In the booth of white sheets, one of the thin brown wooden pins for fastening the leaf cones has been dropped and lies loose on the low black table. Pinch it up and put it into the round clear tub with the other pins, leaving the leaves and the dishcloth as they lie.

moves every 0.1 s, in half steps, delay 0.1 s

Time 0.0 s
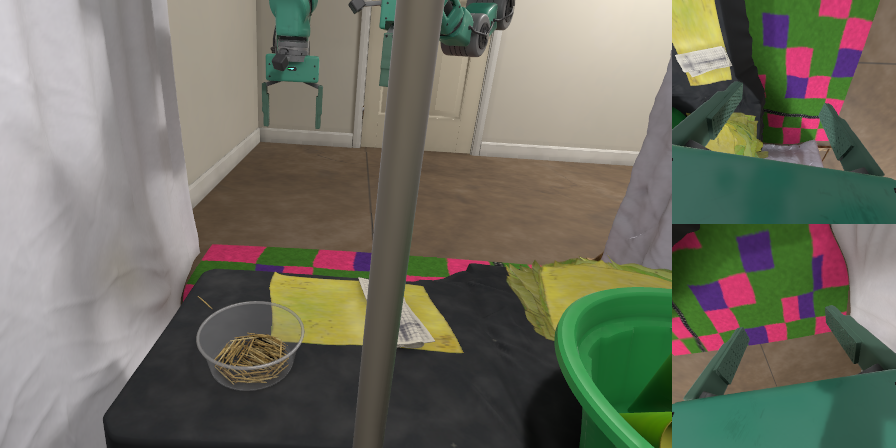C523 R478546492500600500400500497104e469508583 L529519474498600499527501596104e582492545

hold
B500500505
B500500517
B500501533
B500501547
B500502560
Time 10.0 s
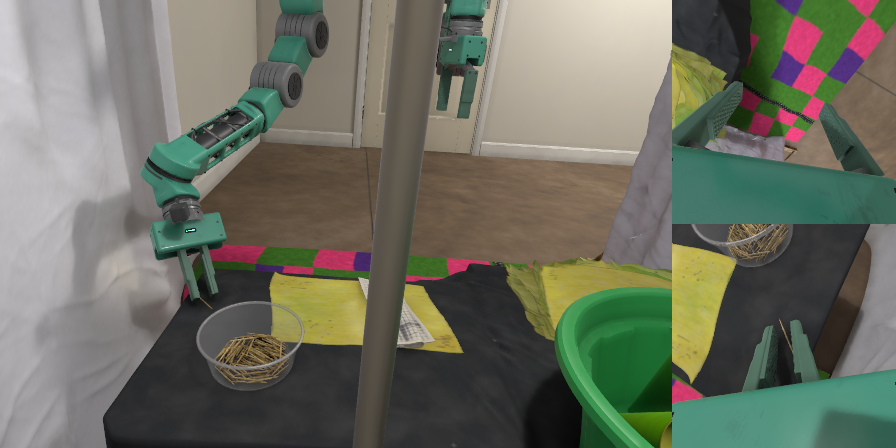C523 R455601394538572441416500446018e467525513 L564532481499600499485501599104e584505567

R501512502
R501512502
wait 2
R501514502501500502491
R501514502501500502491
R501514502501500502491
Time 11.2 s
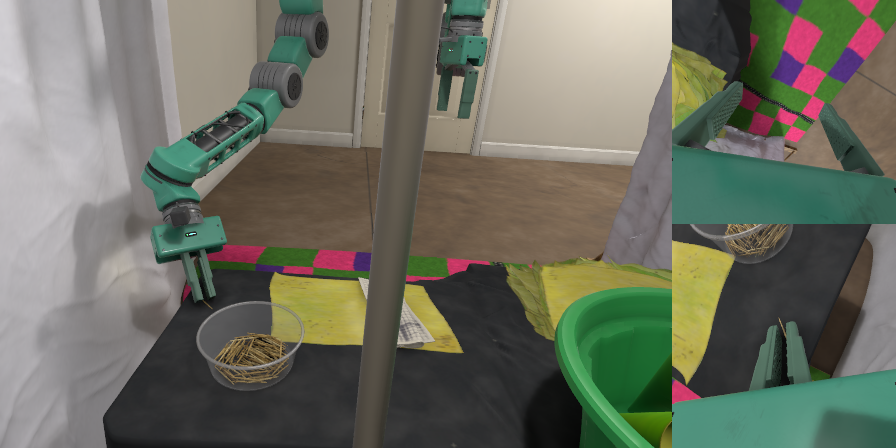C523 R455603394538572441416500446008e467525513 L564532481499600499485501599104e584505567

hold
hold
hold
hold
hold
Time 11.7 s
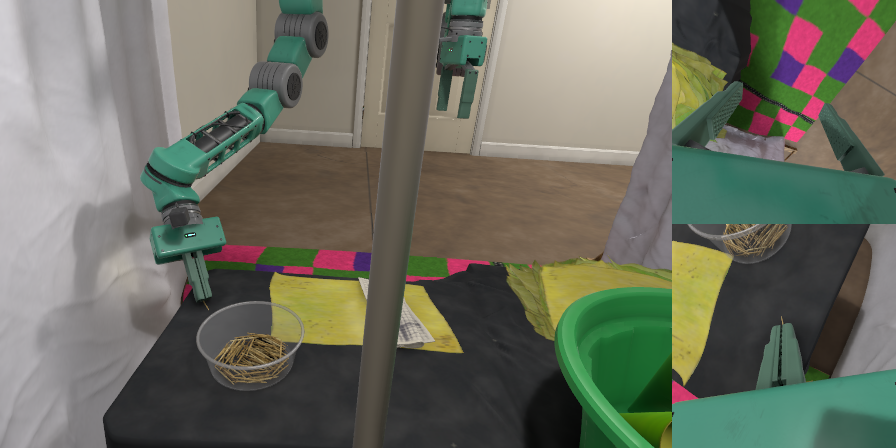C523 R454603394538572441416500446001e467525512 L564532481499600499485501599104e584505567

hold
R504482499
R510454493
R519426474
R529424462499500498500
R539426445
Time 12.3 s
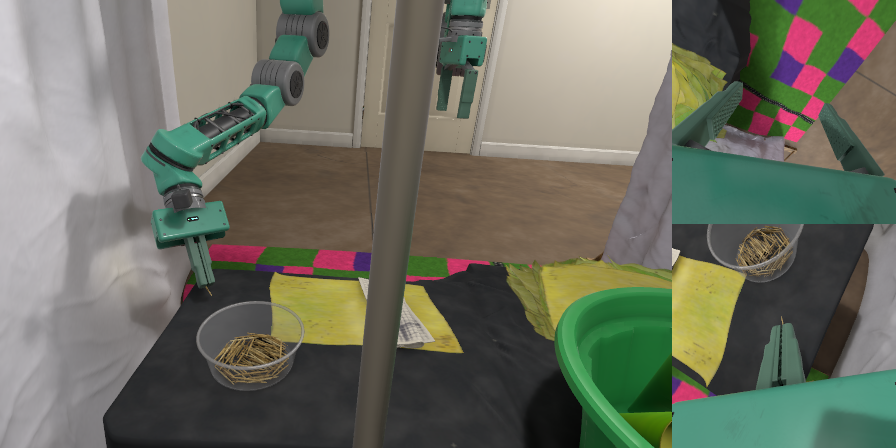C523 R457593391537572441416500446001e468524513 L564532481499600499485501599104e584505567

R548438436499500498500
R555450429
R558462424499502498500
R560478422496502498500
R558494424
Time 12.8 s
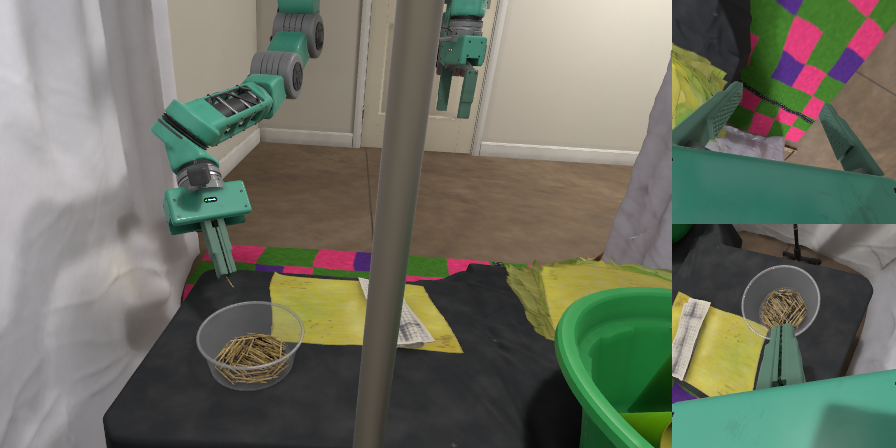C523 R471579373538571440415500447001e469519503 L564532481499600498485501599104e584505567

R548520441
R534534458
R516530481
hold
hold
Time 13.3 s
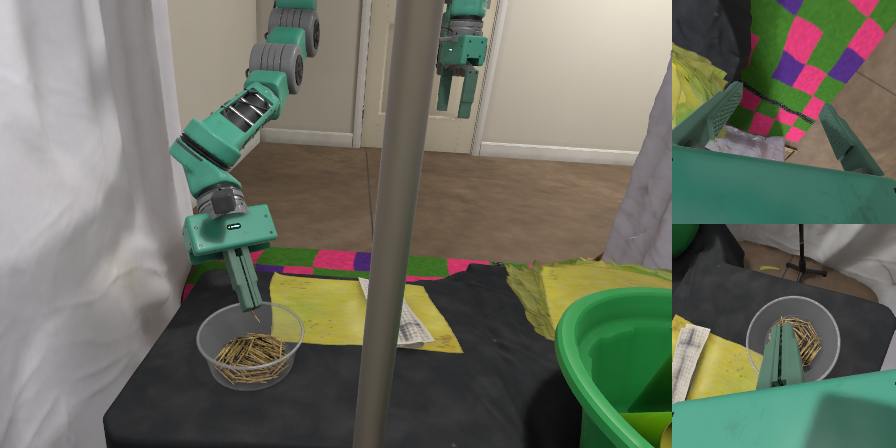C523 R481584361538570439415500447001e470515490 L564532481499600498485501599104e584505567

hold
hold
hold
R500526497
R502550499
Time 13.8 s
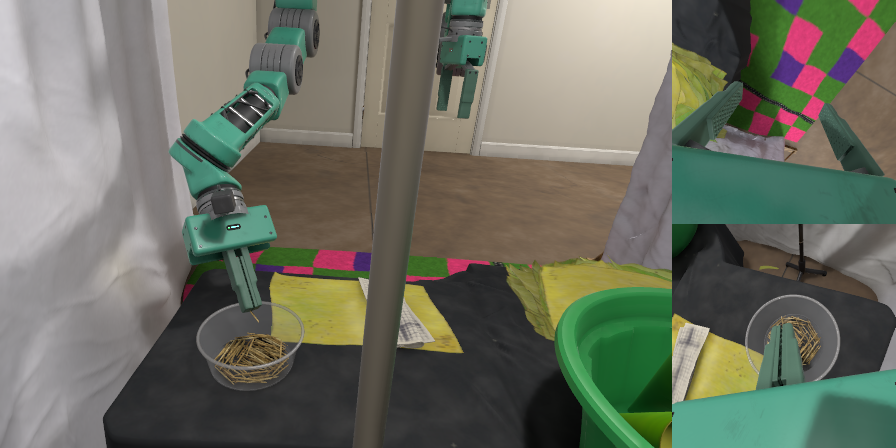C523 R480584361538570439415500447001e470515490 L564532481499600499485501599104e584505567

R503562500
R500552500
R500544500
R499530498
R500516500
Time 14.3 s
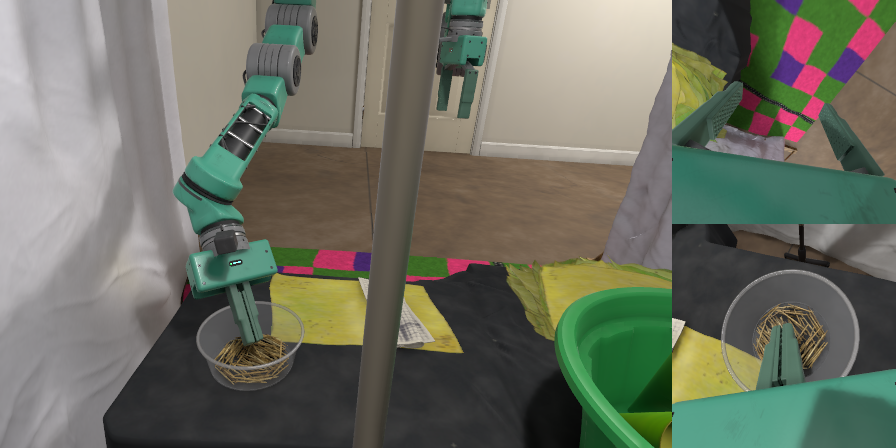C523 R481598361538570439415500447001e469515486 L564532481499600499485501599104e584505567

hold
hold
hold
hold
R499500498
R499500498500500500510
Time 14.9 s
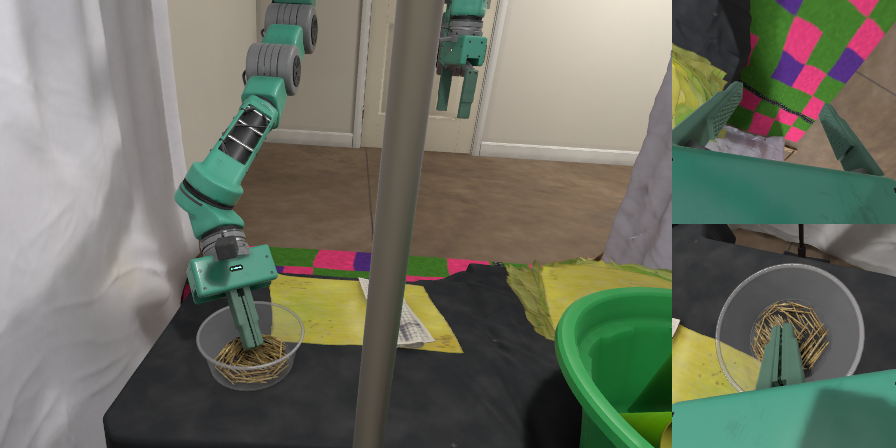C523 R481599361538570439415500447001e469515485 L564532481499600499485501599104e584505567

hold
hold
hold
hold
hold
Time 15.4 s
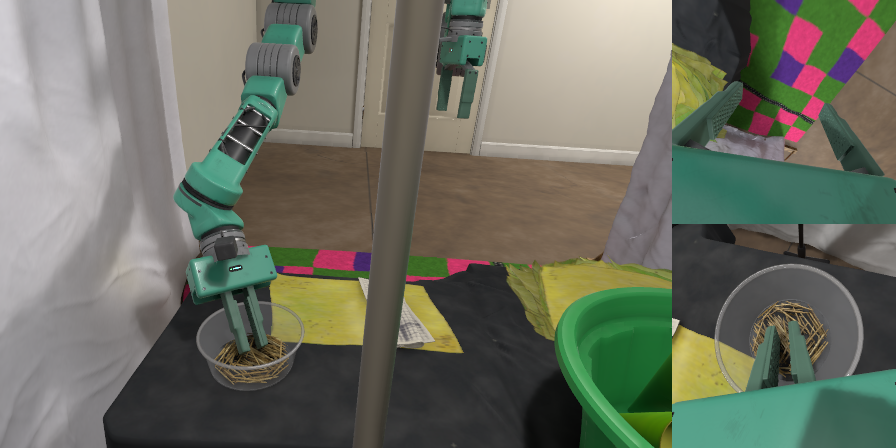C523 R480599361538570439415500447016e469515485 L564532481499600499485501599104e584505567

R498484504500500500540
R494456512500500500540
R486432522500500500540
R480420534500500500540
R474418543500500500540
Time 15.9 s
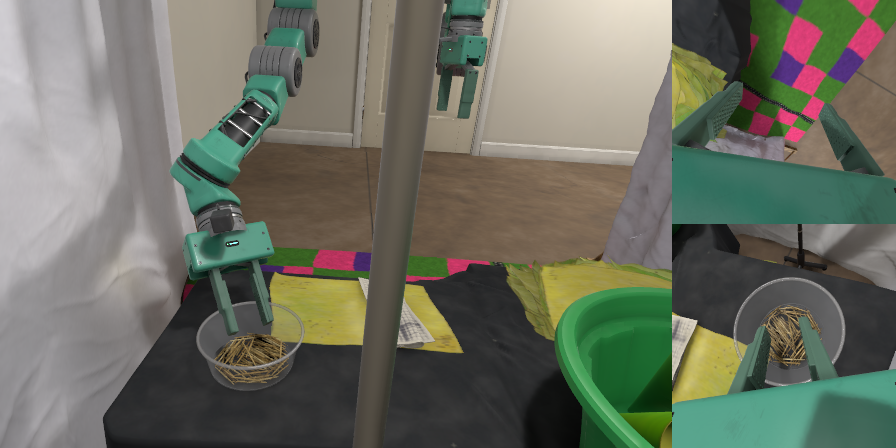C523 R478589364538570439415500447042e470516491 L564532481499600499485501599104e584505567

R471422548500500497540
R469430549500500497540e500512554
R469440549500498500540
R476460539
R490480520
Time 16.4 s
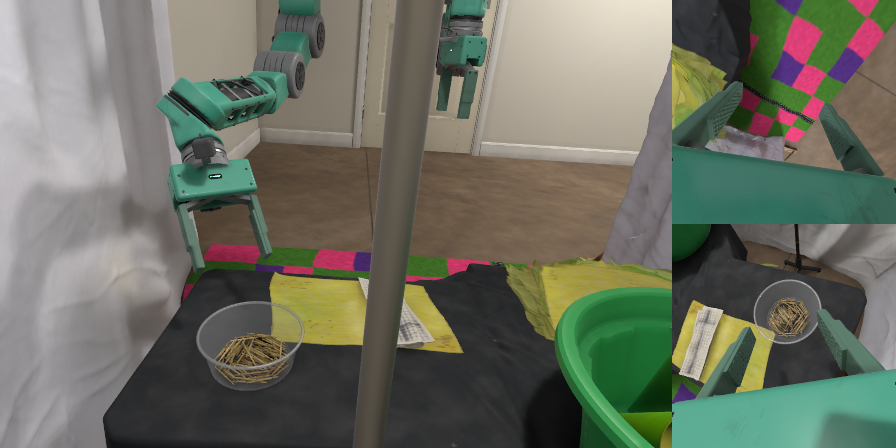C523 R470570377538569439415499447087e470519506 L564532481499600499485501599104e584505567

hold
hold
hold
hold
hold
